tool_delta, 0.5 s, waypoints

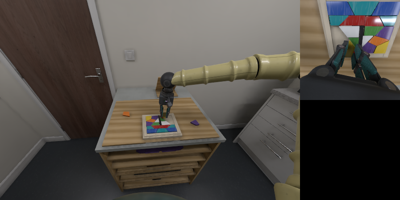R 95 450 486, -1 100 1, -98 -1 21, 21. Base. Camera 530, 0 58 82, 100 0 0

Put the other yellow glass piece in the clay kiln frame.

R498494509501500497490 B500500500
